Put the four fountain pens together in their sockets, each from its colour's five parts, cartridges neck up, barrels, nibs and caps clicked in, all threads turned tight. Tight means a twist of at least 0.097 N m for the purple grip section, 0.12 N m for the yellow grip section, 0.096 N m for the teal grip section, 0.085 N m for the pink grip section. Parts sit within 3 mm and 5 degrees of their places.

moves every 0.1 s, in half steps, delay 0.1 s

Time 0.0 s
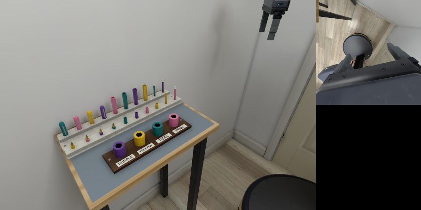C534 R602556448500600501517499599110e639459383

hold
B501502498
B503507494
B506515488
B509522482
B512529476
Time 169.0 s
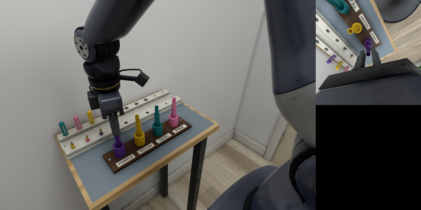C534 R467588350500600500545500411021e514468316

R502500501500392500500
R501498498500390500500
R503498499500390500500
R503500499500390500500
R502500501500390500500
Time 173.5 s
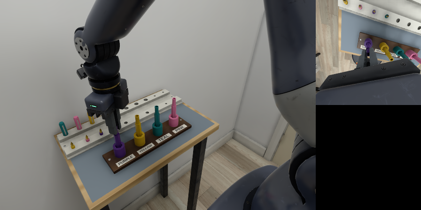C534 R467588350500600500543500590011e514468316

R503500499500610500500
R503500499500610500500
R503500499500608500500
R501500498500608500500
R501500498500608500500
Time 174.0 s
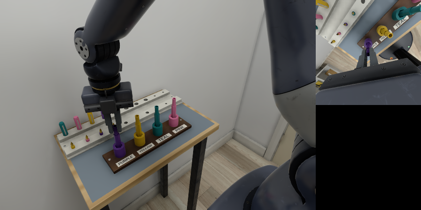C534 R467588350500600501600500508011e514468316

R502500501500610500500
R502500501499610502500
R502500501499610502500
R503500499500610500500
R500500500500608500500
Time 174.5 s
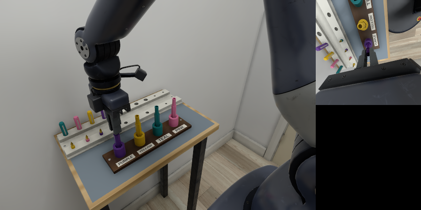C534 R467588350500600500557500418011e514468316

R500500500500608500500
R502500501500610500500
R502500501500604500500
R502500501502564501500
R502500501502522501500
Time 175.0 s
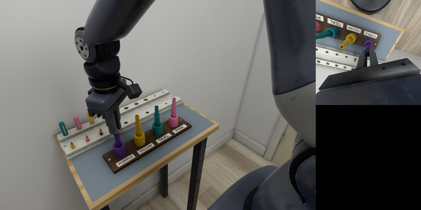C534 R467588350500600500465500406011e514468316

hold
hold
R500500500500500500510
hold
R502498501
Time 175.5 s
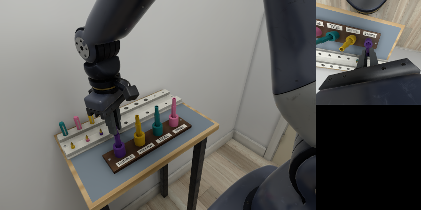C534 R467588350500600500461500408015e514468316

R503498499
R503498499500474500500
R503498499500430500500
R502498501500402500500
R502500501500394500500
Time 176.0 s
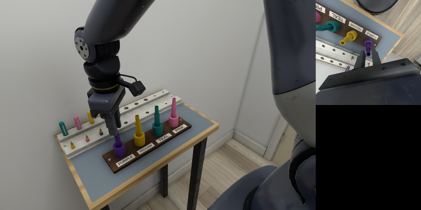C534 R467588350500600500495500400021e514468316

R501500498500390500500
R501498498500390500500
R503498499500390500500
R502500501499390502500
R502500501499392502500
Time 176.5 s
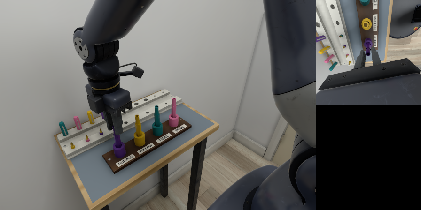C534 R467588350500600500583500445021e514468316

R503498499500390500500
R503498499500390500500
R502500501500392500500
R502500501500392500500
R501498498500390500500
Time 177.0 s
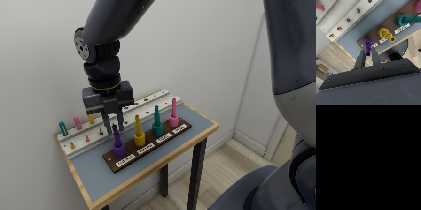C534 R467588350500600500590500544021e514468316

R501498498500390500500
R502498501500392500500
R502500501500390500500
R503500499500390500500
R503498499500392500500
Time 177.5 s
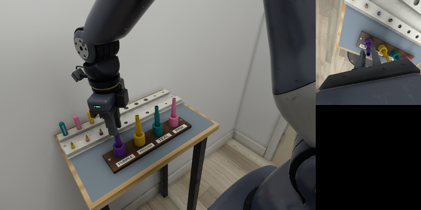C534 R467588350500600500508500600021e514468316

R502498501500390500500
R502500501500392500500
R503500499500392500500
R503498499500390500500
R500498500500390500500
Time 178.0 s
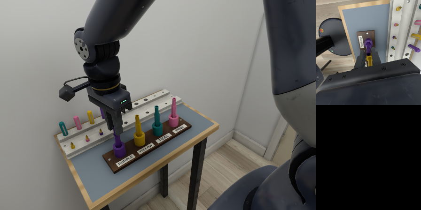C534 R467588350500600501418500557021e514468316

R500498500500392500500
R503500499500392500500
R503500499499390502500
R502498501499392502500
R502498501500416500500
